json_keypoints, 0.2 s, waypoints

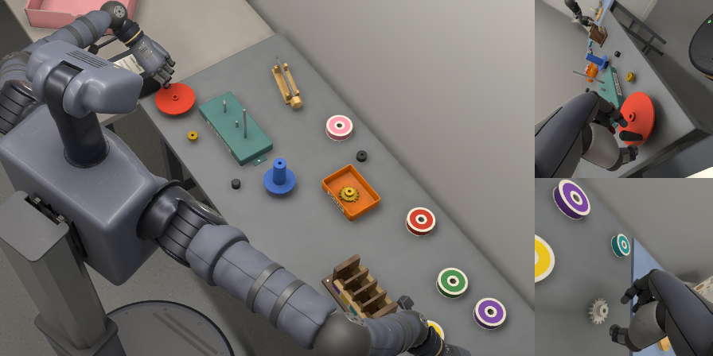R 276 -722 88, -28 -28 -92, 70 -71 0, 21, tips 15 22 124, 15 72 125, 7 43 74, -10 40 66, -22 39 59. L 535 331 65, 30 -18 -94, 28 96 -9, 17, tips 15 -24 125, 15 -70 126, 7 -44 74, -10 -40 66, -21 -39 60. Base. Camera -386 -749 1732, 43 33 -84, 62 -79 0
{"right": {"points": [310.4, -688.7, 198.5, 261.8, -707.2, 88.4, 290.8, -736.5, 88.2], "thumb": [14.6, 21.6, 124.0], "index": [15.1, 72.2, 125.3], "middle": [6.6, 43.4, 74.0], "ring": [-9.9, 40.0, 66.1], "little": [-21.6, 38.8, 59.3]}, "left": {"points": [498.7, 352.2, 177.5, 540.3, 348.8, 63.4, 529.8, 313.1, 66.8], "thumb": [15.2, -24.3, 124.6], "index": [15.1, -69.7, 125.8], "middle": [6.7, -43.7, 73.7], "ring": [-10.1, -40.4, 66.2], "little": [-21.2, -39.3, 59.7]}, "base": [0.0, 0.0, 0.000]}

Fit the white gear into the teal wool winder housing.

{"right": {"points": [312.8, -717.5, 142.5, 263.3, -731.7, 32.3, 288.7, -763.2, 32.4], "thumb": [14.7, 21.5, 124.0], "index": [15.1, 71.1, 125.2], "middle": [6.6, 43.5, 74.2], "ring": [-10.0, 40.0, 66.0], "little": [-21.4, 39.9, 58.1]}, "left": {"points": [498.6, 352.4, 177.6, 540.8, 349.0, 63.8, 529.8, 312.9, 67.1], "thumb": [15.1, -23.8, 124.5], "index": [15.2, -70.2, 125.7], "middle": [6.6, -44.0, 73.2], "ring": [-10.2, -40.2, 65.6], "little": [-20.8, -39.4, 59.7]}, "base": [0.0, 0.0, -0.001]}
